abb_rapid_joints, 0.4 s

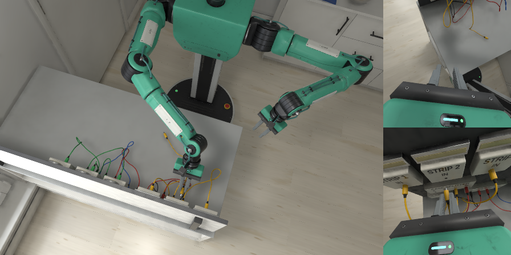R joints 102 -5 -112 59 73 -60 75, 798 110 281, 64 0 -77, 0 -100 0, 11. L joints 118 82 -108 127 99 -72 11, 475 343 322, 27 -29 -92, -56 -82 9, 31. Torso joints 727. Base. Camera 1031 149 1468, -39 -7 -92, -30 95 6
T_ROB_R: MoveAbsJ [101.9,-5.2,-112.3,59.4,72.8,-60.3,74.7], vmax, fine, tool0;
T_ROB_R: g_MoveTo 11.4;
T_ROB_L: MoveAbsJ [117.9,82.2,-107.7,127.0,99.5,-72.5,11.0], vmax, fine, tool0;
T_ROB_L: g_MoveTo 30.6;
Set_torso [726.9];
Set_base [0.0,0.0,0.0];

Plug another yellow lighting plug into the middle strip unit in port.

T_ROB_R: MoveAbsJ [101.9,-5.1,-112.2,59.0,73.0,-60.3,74.2], vmax, fine, tool0;
T_ROB_R: g_MoveTo 0.0;
